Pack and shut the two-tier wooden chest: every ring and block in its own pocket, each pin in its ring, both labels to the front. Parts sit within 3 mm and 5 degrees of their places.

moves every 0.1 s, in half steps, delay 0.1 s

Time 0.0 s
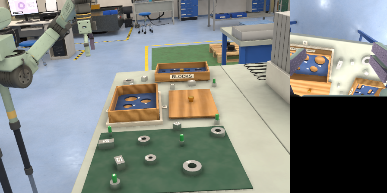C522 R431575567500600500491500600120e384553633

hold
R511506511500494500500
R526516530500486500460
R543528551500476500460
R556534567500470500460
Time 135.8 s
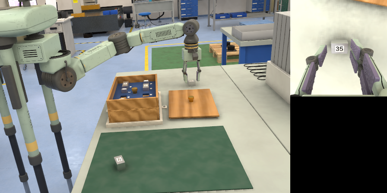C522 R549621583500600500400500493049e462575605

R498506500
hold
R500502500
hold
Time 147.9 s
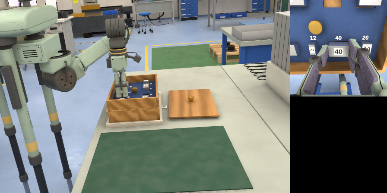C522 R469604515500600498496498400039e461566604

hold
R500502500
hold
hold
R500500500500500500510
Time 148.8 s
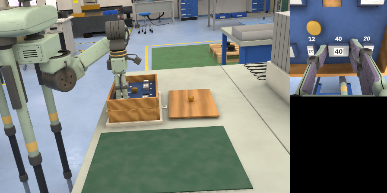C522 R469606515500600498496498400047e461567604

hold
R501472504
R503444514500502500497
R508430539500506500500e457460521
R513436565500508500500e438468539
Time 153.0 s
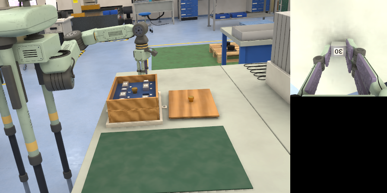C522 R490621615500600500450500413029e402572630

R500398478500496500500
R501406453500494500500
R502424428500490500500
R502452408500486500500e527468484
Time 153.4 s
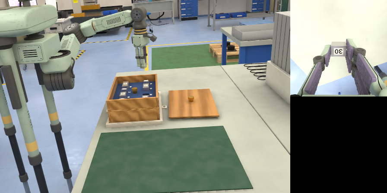C522 R490601610500600500452500412029e404562627

R502472396500486500500e537490493
R501484392500486500500e546494493
R503488391498484500500e555494489
R503488389498484500500e558494486
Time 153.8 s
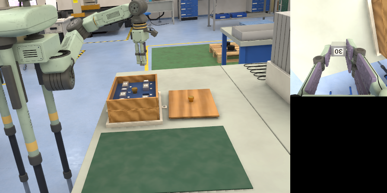C522 R490594588500600501462501408029e411557624

R503488389498484500500e564492481
R502486387500484500500e569490476
R501486390500484500500e567480468
R503486389498484500500
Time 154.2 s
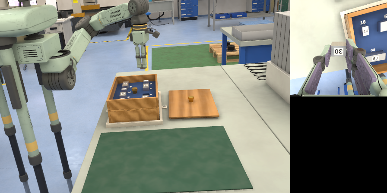C522 R491591565500600501473501404029e425555620

R502486387498484500500e565472457
R503488389498484500500e577488454
R503490391498484500500e586504450
R503502391500484500500e583502445
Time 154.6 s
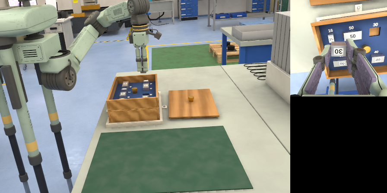C522 R491588541500600501484501401029e439549611

R503520400500486500500e579514448
R501548422500490498500e562524463
R500570449498494498500
R500562478498496500500
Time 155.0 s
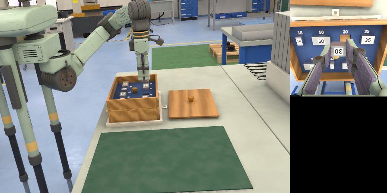C522 R491593520500600501494501400029e456552600

R501542494
R500520500
hold
R500500502
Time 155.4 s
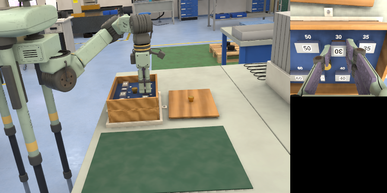C522 R491603517499600500496500400029e458555600

hold
R500500500
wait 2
R500502500496500501500
R500504500495500503500
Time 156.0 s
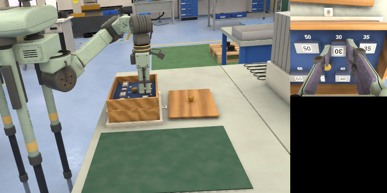C522 R491603517499600500496500400029e458555600

R500506500
R500508500
R500510500
R500512500
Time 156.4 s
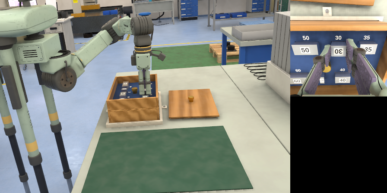C522 R491605517498600498496498400029e458557601

hold
hold
hold
R500500500500500500510
R500500500500500500507
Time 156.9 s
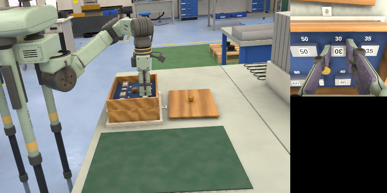C522 R491606517498600498496498400029e459558601

hold
hold
hold
hold
R504472501
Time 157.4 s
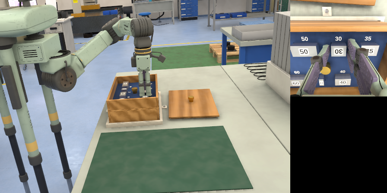C522 R491606517498600498496498400036e459558601

R513444504
R538436509
R568448513502502500500
R591476517502504498500
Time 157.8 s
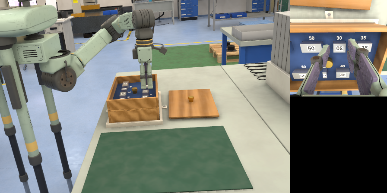C522 R495597518498600498496498400037e458554599

R600502519502504498500
R602518523502504498500
R604524522
R600530519502502498500
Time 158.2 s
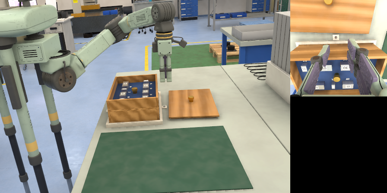C522 R516595522498600499493499400037e465556593

R595538518501504496500
R575554516
R551568510502502498500
R527560505
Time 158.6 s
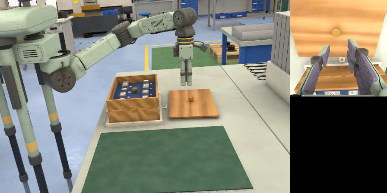C522 R535603526499600499491499400037e472562587

R511544502
R500522502
hold
hold
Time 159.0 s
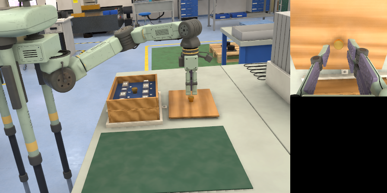C522 R538612527500600500491500400037e473566588

hold
R500520500
R502540500
R502544500
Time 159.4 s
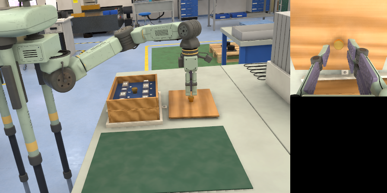C522 R538614527500600500491500400037e473567588

R500532500500500500463
R498518500
R500508500
R500502500
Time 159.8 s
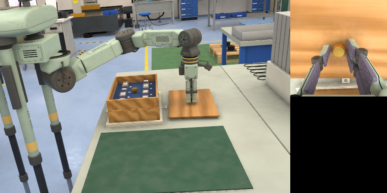C522 R538621527500600500491500400032e474570589

hold
hold
hold
hold
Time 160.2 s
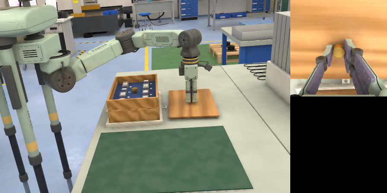C522 R538621527500600500491500400022e474570589

R500474500
R500446500
R500420500e498472488
R498410500
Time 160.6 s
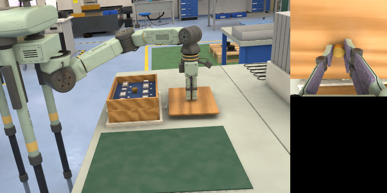C522 R539616527499600500491500400022e474568588

R492410500
R484414499
R467422498
R451432500500498500500
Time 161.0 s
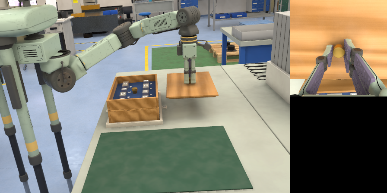C522 R537598527500600500491500400022e472560586

R433448499
R424462497500498500500
R416474498500498500500
R414480499500496502500
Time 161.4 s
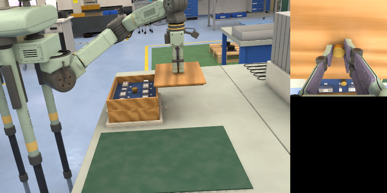C522 R524587526500600500492500400022e466553590

R416484498
R414484497
R412484497500498500500
R414486499
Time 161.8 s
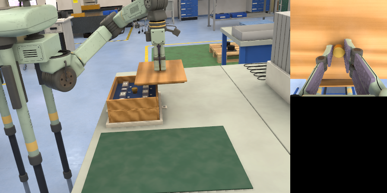C522 R506584526500600500494500400022e457550597

R416490498498498502500
R416500498498498502500
R430524498
R449546498500498502500
